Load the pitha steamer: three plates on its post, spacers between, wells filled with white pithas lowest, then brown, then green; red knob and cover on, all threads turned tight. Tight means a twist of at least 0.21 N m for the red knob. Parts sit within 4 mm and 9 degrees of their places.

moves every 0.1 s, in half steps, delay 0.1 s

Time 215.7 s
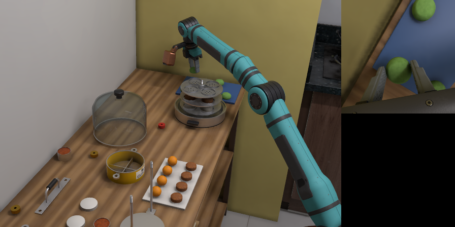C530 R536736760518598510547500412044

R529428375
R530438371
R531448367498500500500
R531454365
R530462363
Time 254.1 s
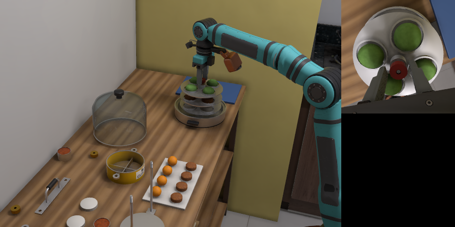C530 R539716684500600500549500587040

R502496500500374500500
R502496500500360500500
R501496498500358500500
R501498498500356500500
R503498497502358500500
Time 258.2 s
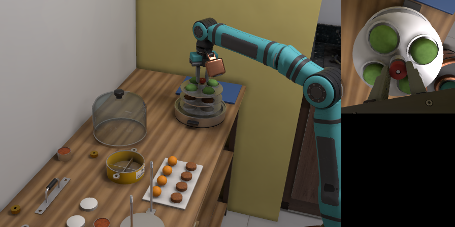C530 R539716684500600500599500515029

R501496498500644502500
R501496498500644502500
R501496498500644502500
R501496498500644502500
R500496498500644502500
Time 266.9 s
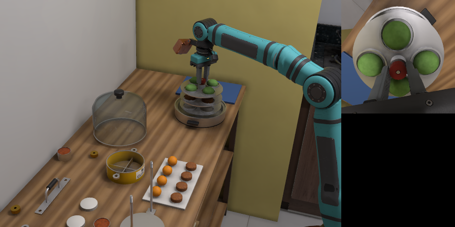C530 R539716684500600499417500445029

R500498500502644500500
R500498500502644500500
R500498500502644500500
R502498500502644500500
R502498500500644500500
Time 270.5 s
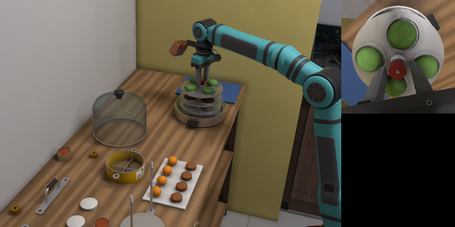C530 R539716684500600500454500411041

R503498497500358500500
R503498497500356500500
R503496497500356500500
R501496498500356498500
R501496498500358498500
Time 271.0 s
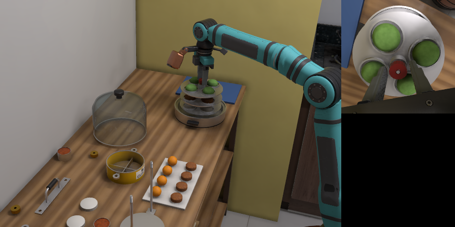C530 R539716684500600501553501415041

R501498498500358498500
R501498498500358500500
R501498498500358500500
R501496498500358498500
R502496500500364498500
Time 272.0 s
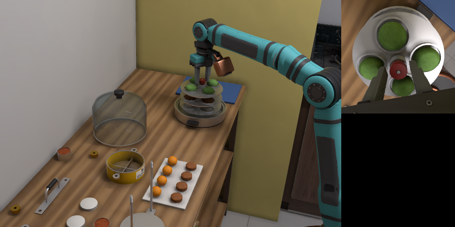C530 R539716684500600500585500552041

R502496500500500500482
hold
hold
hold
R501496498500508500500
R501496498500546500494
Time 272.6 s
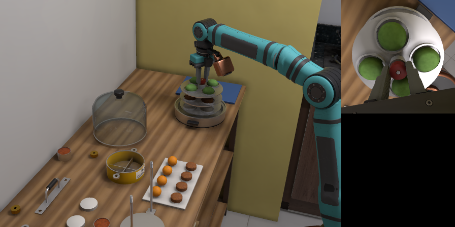C530 R539716684500600500585500552028

R501496498500590502500
R501496498500624502500
R501496496502638501500
R501498496500640502500
R501498496500642502500
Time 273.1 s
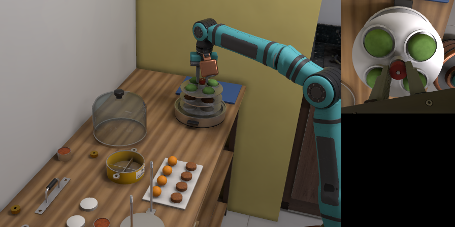C530 R539716684500600500600500495027

R501498496500642502500
R501498498500642502500
R500498498500642502500
R500498498500640502500
R500498498500642502500
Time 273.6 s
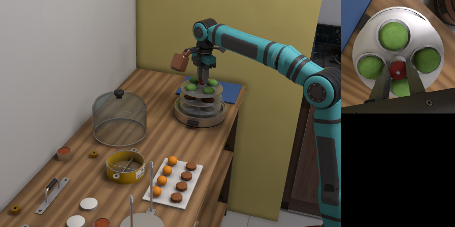C530 R539716684501600500547500412027

R500498498500642502500
R500498498502642501500
R500498498502642501500
R500498498502642501500
R500498498502642501500
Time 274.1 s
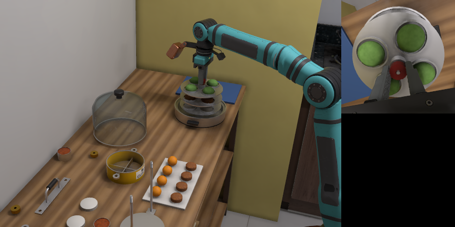C530 R539716684500600499449500414027

R500498500502640500500
R500498500502640500500
R500498500502642500500
R500498500502642500500
R500498500502642500500
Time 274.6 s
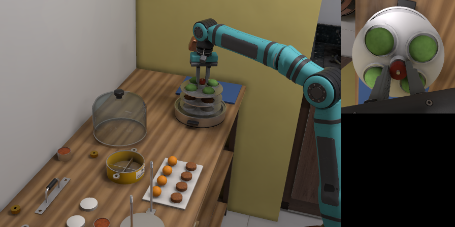C530 R539717684500600499400500498027

R502498500502642500500
R502498500502642500500
R502498500500642500500
R502498500500642500500
R502498500500642500500
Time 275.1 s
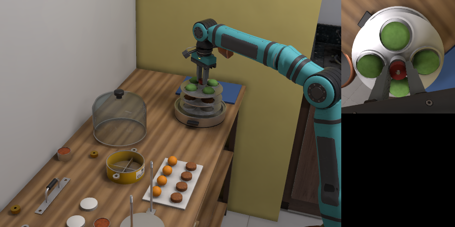C530 R539717684500600500447500585027

R502498500500642500500
R501498498500634500500
R501498498500596500500
R503498497500552500500
hold
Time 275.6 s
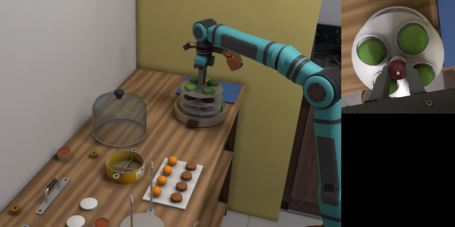C530 R539717684500600500540500592027

hold
hold
hold
R501496498
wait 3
R501496498500496500513
R503498497500486500500
R503498497500448500500
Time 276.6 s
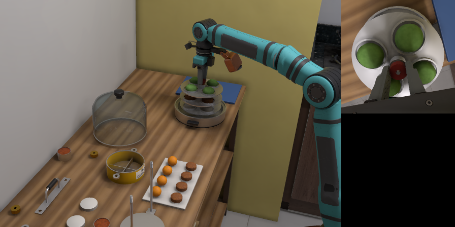C530 R539717684500600500547500588028

R503498497500408500500
R501496498500378500500
R501496498500366500500
R501496498500362500500
R501498498500362500500
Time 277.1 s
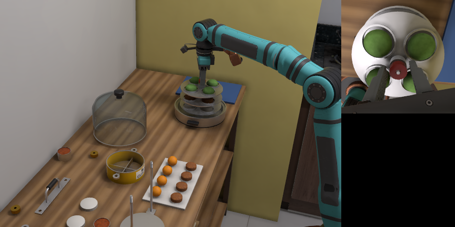C530 R539717684500600500487500599040

R501498498500362500500
R501498498502370501500
R501496498502406501500
hold
R503496497500484500500
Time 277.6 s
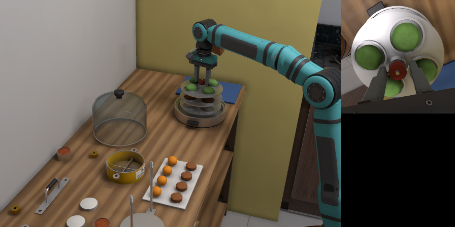C530 R539717684500600500410500544040

hold
hold
hold
R501496498500500500479
hold
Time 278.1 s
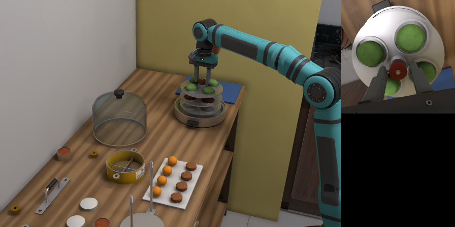C530 R539717684500600500409500542040

hold
hold
R502498500500504500500
R502498500500510500500
R502498500500522500500
R501498498500538502500
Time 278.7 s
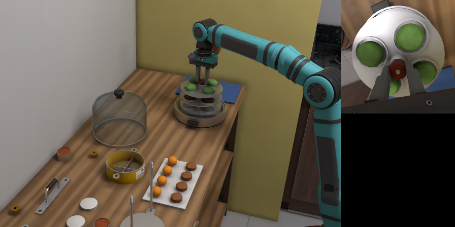C530 R539717684500600500410501544027

R501498498500552502500
R501498498500560502500
R501496498500564502500
R501496498500564500500
R501496498502564500500
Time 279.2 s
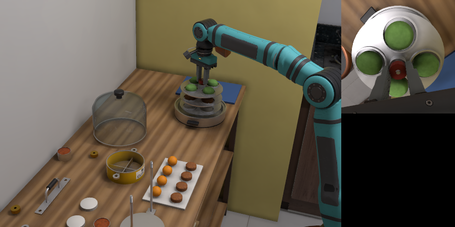C530 R539717684500600500434500575027

R501496498502564500500
R501496498500564500500
R501496498500564502500
R501496498500556502500
R501496498500544502500
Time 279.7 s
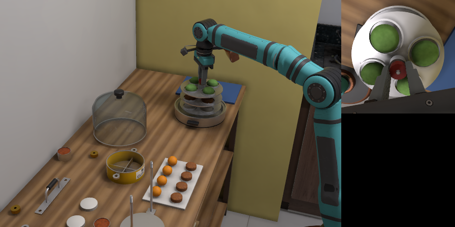C530 R539717684500600500473500596027

R501496498500492500500
hold
hold
hold
hold
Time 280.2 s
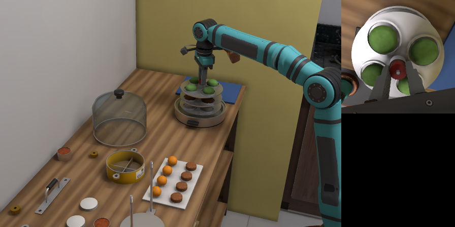C530 R539717684500600500475500597027

R501496498500496500530
hold
hold
hold
R501492498
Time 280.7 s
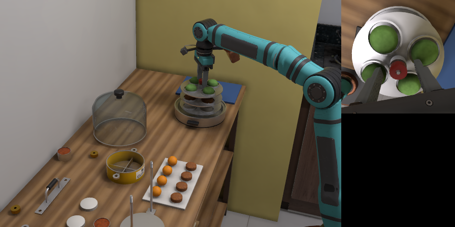C530 R539717684500600500473500596057

R501476496
R492458492500494500500
R466444479501480498500
R436440464502462493500
R406444451504446491500
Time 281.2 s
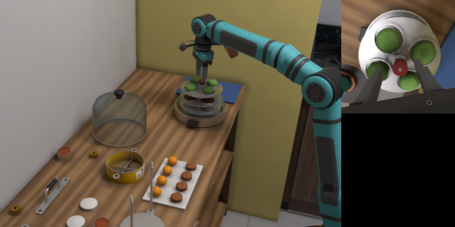C530 R536710682501600500467500594057

R389452443506436490500
R380462439506432492500
R378468437506430492500
R375474436506428492500
R375478436509428494500
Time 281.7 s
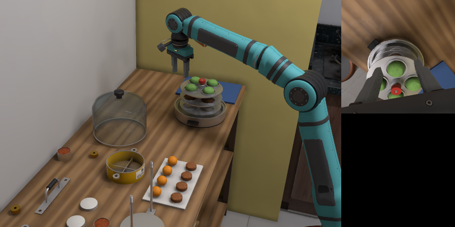C530 R513702670506600506428500570057

R373480436509428496500
R373482436509430496500
R371486437509430496500
R371490437512428497500
R371494435510428500500
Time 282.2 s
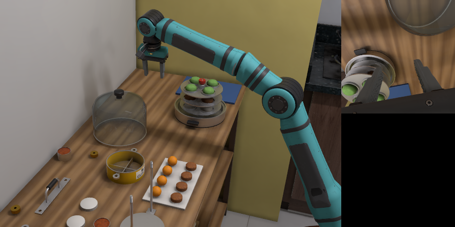C530 R486698657505599516403501525057

R373496436511428502500
R378504439511434502500
R388510445509440504500
R413518455507452504500
R439520468505466503500
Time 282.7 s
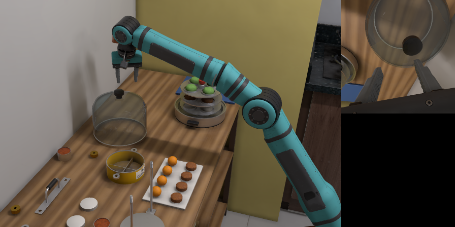C530 R460699645495597523403501476057

R467516481502480501500
hold
R497500497500498502500
hold
R503496497
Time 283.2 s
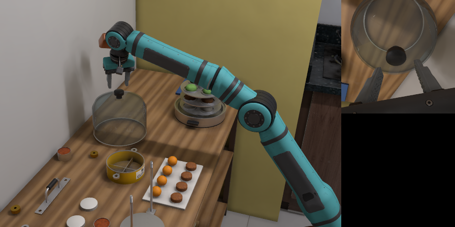C530 R454702641491597524406501465057

hold
R503510497
R505526497
R505542497
R505548497
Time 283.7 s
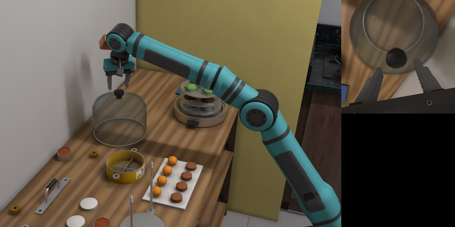C530 R454705641491597524406500465057

R503540497
hold
hold
hold
R501498498500500500472
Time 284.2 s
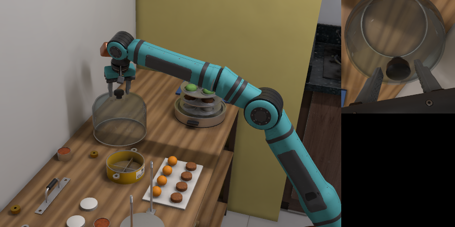C530 R454711641491597524406500465057

hold
hold
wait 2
R502486500
R504466499
R511436503
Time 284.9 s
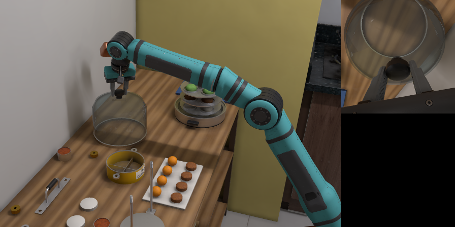C530 R454711641491597524406500465039

R527404508
R545382516
R562378526
R576384533
R586396539
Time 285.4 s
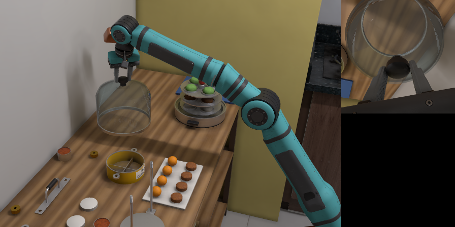C530 R460695644491597524406500465040

R595406543
R602412547
R608420548
R609428550
R611434551
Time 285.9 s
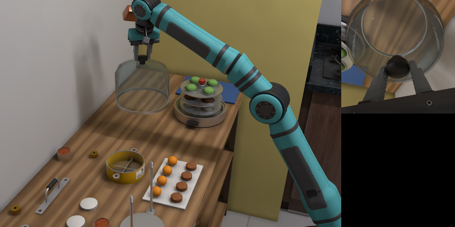C530 R479676654491597524406500465039

R614438553
R616444554
R618448554
R620452553
R620456555
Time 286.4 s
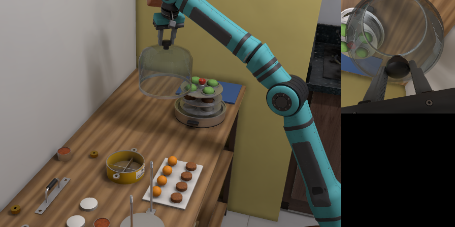C530 R502665666491597524406500465039

R621464557
R623472556
R618484554
R608494548
R585508537
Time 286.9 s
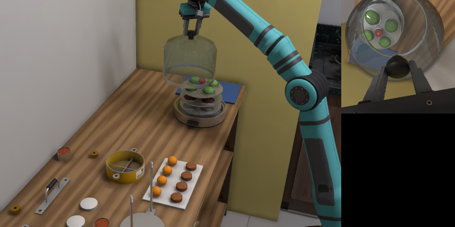C530 R526660679491597524406500465039

R560520525
R536522512
hold
hold
hold
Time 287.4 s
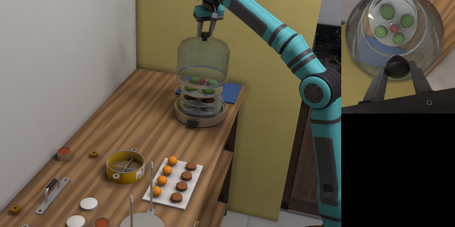C530 R538664685491597524406500465039

R501496498
R501516498504500499500
R501544496
R501580496504500499500
R502608493
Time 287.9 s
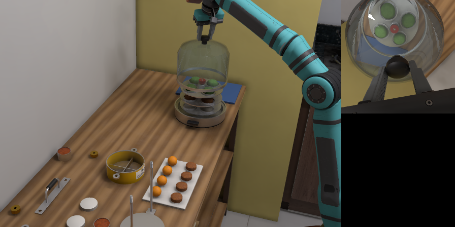C530 R538669685492596526406501465039

R503626497
R503626495
R503602497
R505570495
R505534495
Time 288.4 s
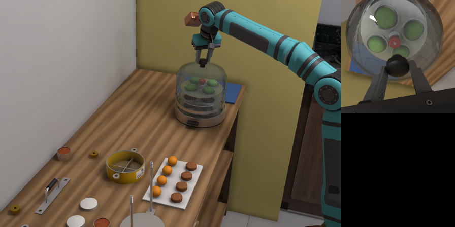C530 R538694685491596526406501465039

hold
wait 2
R501496498
R501498498500500502500
R501504498
R502510500
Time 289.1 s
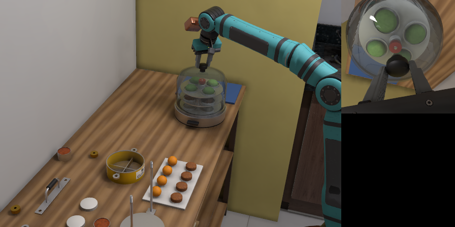C530 R538698685491596526406501465039

R500514500
R500518502
R499518502500500500500
R499518504
hold
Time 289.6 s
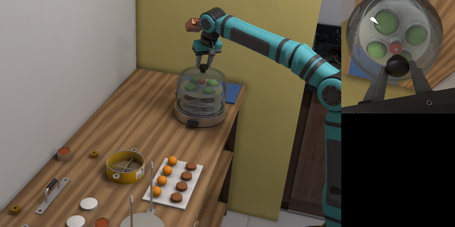C530 R539698684491596527406501465039

hold
R499510504
R499502504
R499494504
R499490504
R501490504
hold
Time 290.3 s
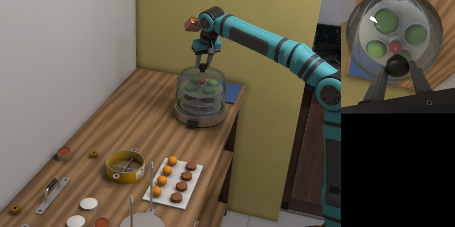C530 R538698685492596526406501465039

hold
hold
R501494498
R501498498
R501504498
R501510498
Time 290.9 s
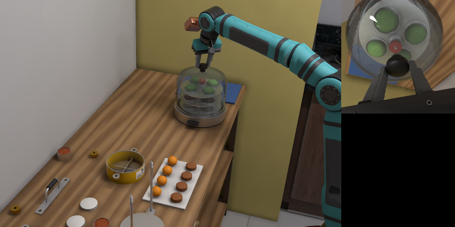C530 R538698685491596526406501465039

R500514500
R500518502
R499518502
hold
hold
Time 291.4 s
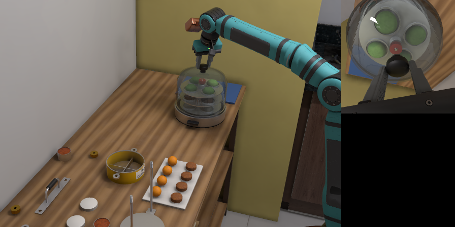C530 R539698684491596527406501465039

R499510504
R499502504
R499494504
R499488504
hold
hold
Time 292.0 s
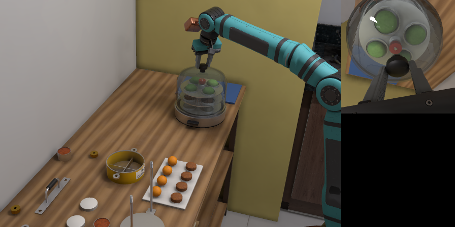C530 R538698684492596526406502465039

R503492497
hold
hold
R501494498
R501496498
R501502498
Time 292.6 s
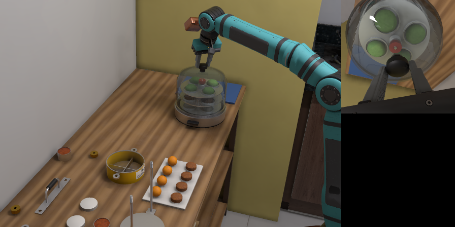C530 R538698685491596526406501465039

R502510500
R502514500500500502500
R500518500
R499518502
hold
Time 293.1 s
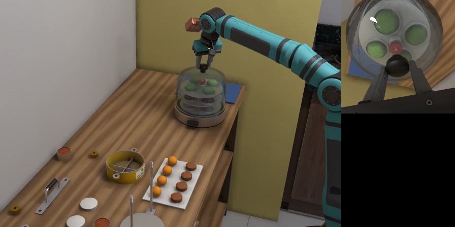C530 R539698684491596527406501465039

hold
R499510504
R499502504
R499494504
R499488504
hold
R502490500
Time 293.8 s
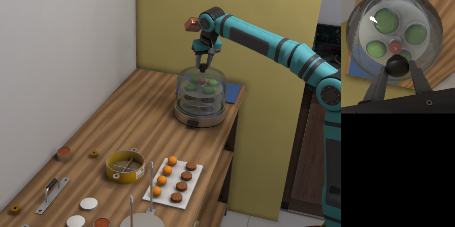C530 R538698684491596526406501465039

hold
hold
hold
R503492495
R502492493
